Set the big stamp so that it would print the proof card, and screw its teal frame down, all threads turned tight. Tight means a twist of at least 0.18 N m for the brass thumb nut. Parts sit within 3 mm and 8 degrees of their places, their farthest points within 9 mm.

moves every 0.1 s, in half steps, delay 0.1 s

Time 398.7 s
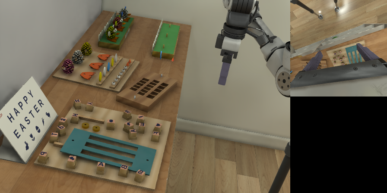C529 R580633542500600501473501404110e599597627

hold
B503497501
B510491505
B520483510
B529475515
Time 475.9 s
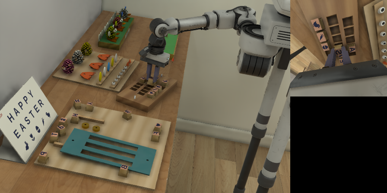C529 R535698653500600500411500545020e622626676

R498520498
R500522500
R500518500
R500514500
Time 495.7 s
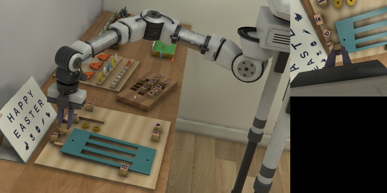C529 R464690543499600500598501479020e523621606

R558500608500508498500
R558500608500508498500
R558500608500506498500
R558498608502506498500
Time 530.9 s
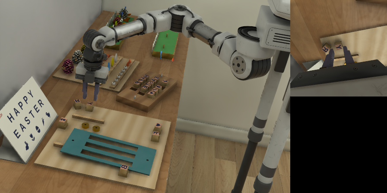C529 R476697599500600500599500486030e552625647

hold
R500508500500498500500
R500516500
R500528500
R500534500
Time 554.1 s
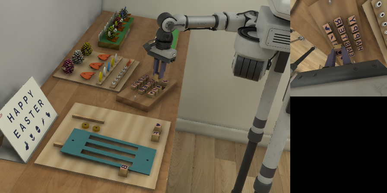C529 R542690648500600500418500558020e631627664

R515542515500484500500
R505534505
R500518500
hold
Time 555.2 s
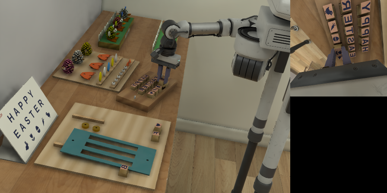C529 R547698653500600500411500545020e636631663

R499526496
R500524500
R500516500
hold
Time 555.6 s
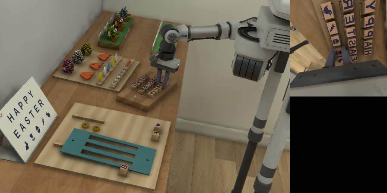C529 R546704652500600500411500545020e635634663

hold
R500502500500500500510
hold
hold
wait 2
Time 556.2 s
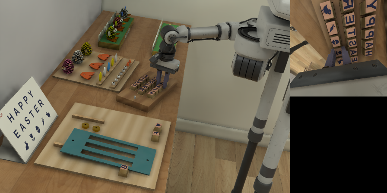C529 R546704652500600500411500545020e635634663

hold
R500492500
R500478500
R496460493
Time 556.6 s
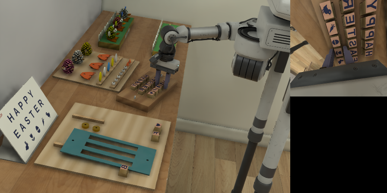C529 R546704652500600500411500545030e635634663

R488446480500498500500
R468452458500496500540
R448474427500494502540
R433492406500492502540e406504518
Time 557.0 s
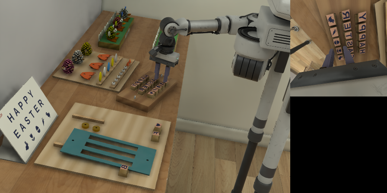C529 R543694648500600500410500544030e632628664

R427500399500492500540
R427502397500492502540
R427500397500492502532
R427500397500492502500
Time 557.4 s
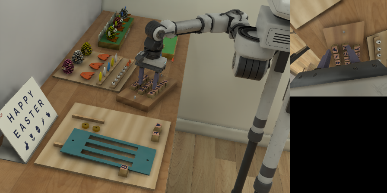C529 R528693626499600501408499539057e609629667

R427500397500492502500
R427500397500490502500
R427500397500490502500e380512462
R427500397500492502500e384512453
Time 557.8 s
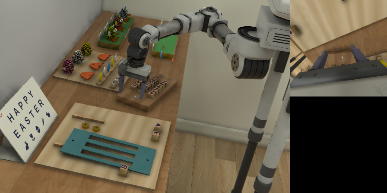C529 R512693604498600501405498532075e580628663

R427500397500492502500
R427500397501492504500
R427500397501492504500
R427500397500492502500
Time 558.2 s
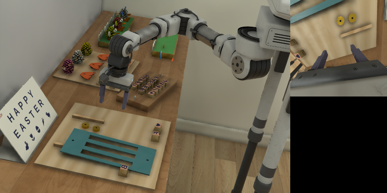C529 R496693581497600502404497526075e555629650

R427500397500492502500
R433502404499492504500
R442504418499492504500
R457510442500494502500
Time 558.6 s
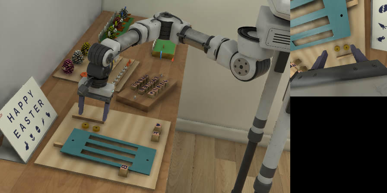C529 R481693559495600502402495521075e536630631

R475520470
R492520491
R500510500
R500502500
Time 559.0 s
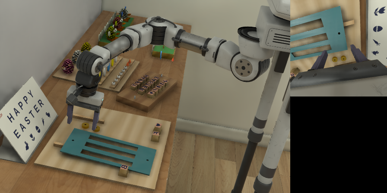C529 R474696551495600502402494518075e530631623

hold
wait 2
R500508500
R500518500498500500500
R498532500
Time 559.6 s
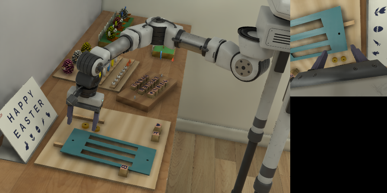C529 R474697551494600502402494518075e530632623

R497540503
R498536500
R500526500
hold
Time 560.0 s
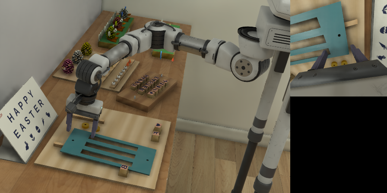C529 R474705551494600501402494518075e530636623

R498502500
R498500500498500500460
R500500500498500500460
R500500500500500500460
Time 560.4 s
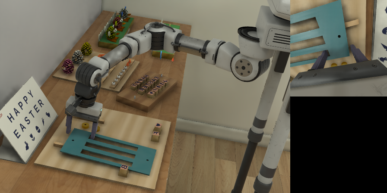C529 R474706551494600501402494518075e530637623

hold
R500500500500500500460
R500500500500500500490
R500500500500500500490
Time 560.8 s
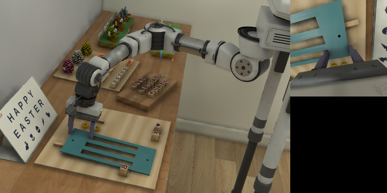C529 R474706551494600501402494518061e530637623

R500500500500500500490
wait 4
R500486500
R500466500
R500434500e501476504
R502408502
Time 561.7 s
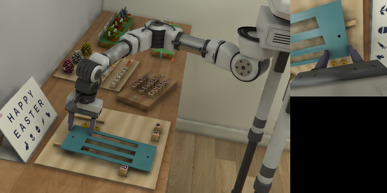C529 R474701551494600501402494518061e530635623

R506390507500496500500
R510384518502488500500
R522402546502468498500
R534430575501450496500
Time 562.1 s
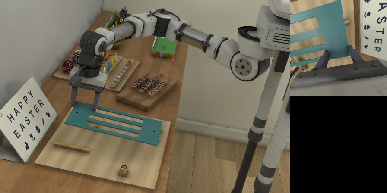C529 R475678554494600501401493511061e532624625

R543462595501440496500
R548488600503434495500
R548500602503432495500
R548502602503432493500e574522568
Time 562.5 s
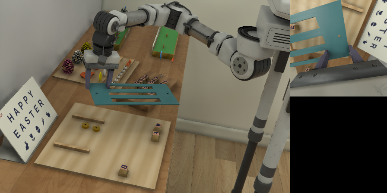C529 R485671574496600500407496464061e544621640

R548502602501432494500
R548502602501434496500
R549502606501438496500
R552504608501444496500
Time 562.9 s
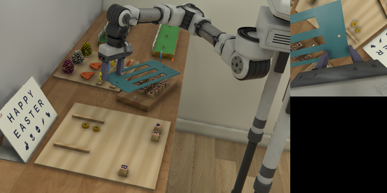C529 R495671596498600500436499423061e561625654

R550514608502464498500
R547532605502486498500
R542560593
R537586576
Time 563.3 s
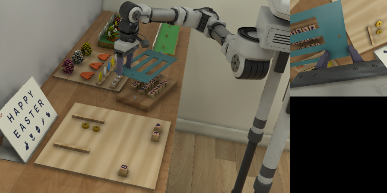C529 R506676619500600500455500411061e581629663

R523596552500500500500
R514592528
R506570511e512538499
R501544504e502526498
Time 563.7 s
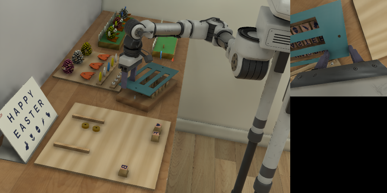C529 R511696629500600499455499411061e593640666

R500518500
R500504500
R500500500
hold
hold
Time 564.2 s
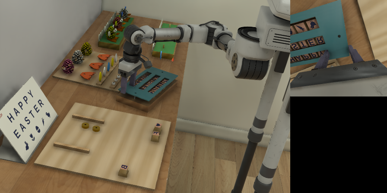C529 R510700629500600499455499411061e594643666

R500504500
R500508500
hold
R498500502502500500500
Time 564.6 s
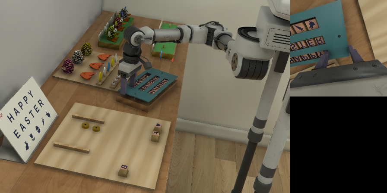C529 R510701629500600499455499411061e594644666

hold
R500500500
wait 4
R500502500
R500504500
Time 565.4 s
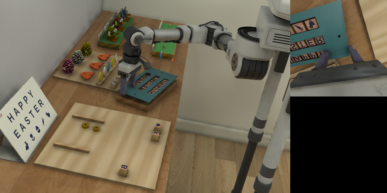C529 R510701629500600500455500411061e593644665

R500508500
R500510500
R500510500
R500510500
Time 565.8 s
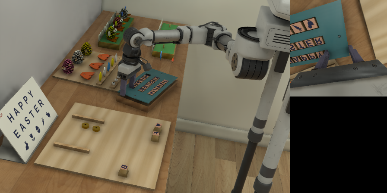C529 R510703629500600500455500411061e593644665

R500510500
R500510500
R500510500
R500508500
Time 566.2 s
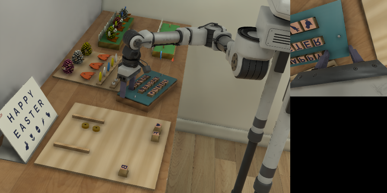C529 R510705629500600500455500411061e593645665

R500500500
hold
hold
hold
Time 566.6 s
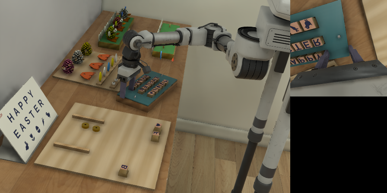C529 R510705629500600500455500411061e593645665

hold
hold
R500500500500500500510
R500500500500500500508
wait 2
R500496500
R500484500
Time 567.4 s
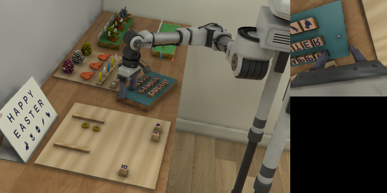C529 R510705629500600500455500411071e593646665

R499468496
R495450485
R487446466500496500469
R474468434500494500500
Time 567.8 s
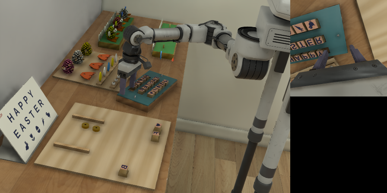C529 R510698628500600500455500411069e592642666

R462492406500492500500
R456502389500490498500e404504469
R455504383500488500500e399510460
R455504383500488500500
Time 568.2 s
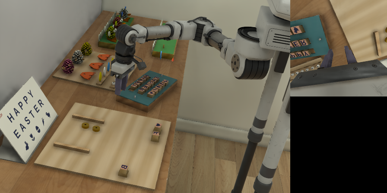C529 R502694609500600500460500408038e576640661

R455504385500490500500
R455504383498490500500
R456504389498490500500
R461506402500490500500
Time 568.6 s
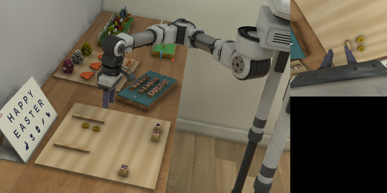C529 R493695584500600500468500405038e554640649

R471510422500494502500
R483518457498496502500e471514469
R492522483e491522488
R497514497e500512498
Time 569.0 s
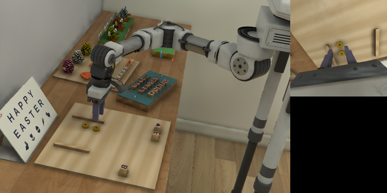C529 R486698567500600500473500404038e542641638

R500504500500500500500
hold
hold
hold
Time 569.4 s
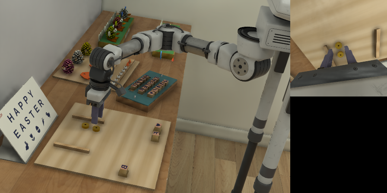C529 R486699567500600500473500404038e542642638

R500508500
R500520500
R500534500
R500542502
R500536500
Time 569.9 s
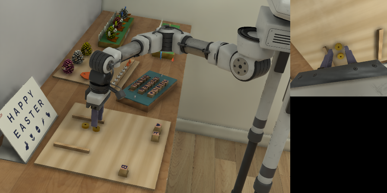C529 R486704567500600500473500404038e542644638

R502526500
R500512500
hold
hold
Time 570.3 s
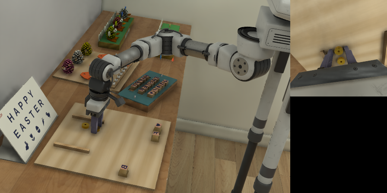C529 R486709567500600500473500404038e542647638

R500500500500500500478
hold
hold
hold
hold
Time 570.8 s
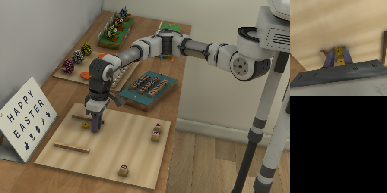C529 R486709567500600500473500404026e542647638

hold
R500486500
R500470502
R507448513500496500500
R516434529500492500500
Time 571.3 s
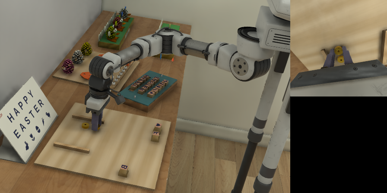C529 R486706567500600500473500404025e542645638

R533444558500484500500e544476546
R548464584500474500500e571488563
R554480599500470500500e588494569
R557488602500470498500
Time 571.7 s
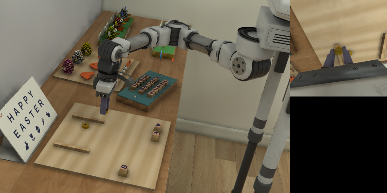C529 R493695579499600500485500401025e552640648

R559492604502470498500
R559492604502470500500
R557492604500470500500
R554494599500472500500
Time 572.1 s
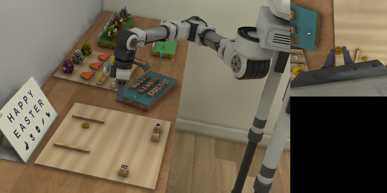C529 R505693602500600500508500400025e574638661

R546504582500476498500e587506522
R535518560502482498500e560514512
R519526533502490500500
R507526513
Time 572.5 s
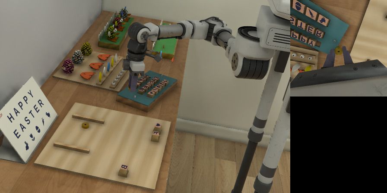C529 R515694620500600499526499404025e593639666

R500516502
R498506500500500500500
hold
hold
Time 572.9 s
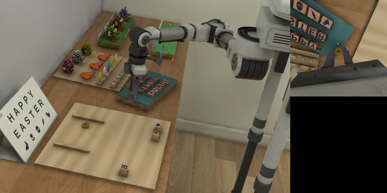C529 R516698621500600500528500404025e595641666

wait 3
R507506503
R513512503
R513514503
R511514502
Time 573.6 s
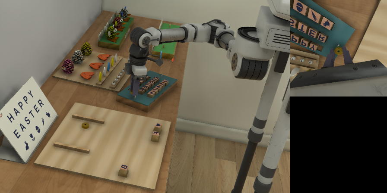C529 R517699622500600500528500404025e596642666

R506514501
R502514500
R500510500
R498508500
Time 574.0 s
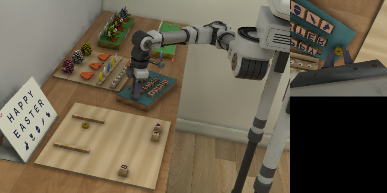C529 R519702622500600500528500404025e598643666

hold
hold
R500502500500544500500
R500502500500590500500e504516499
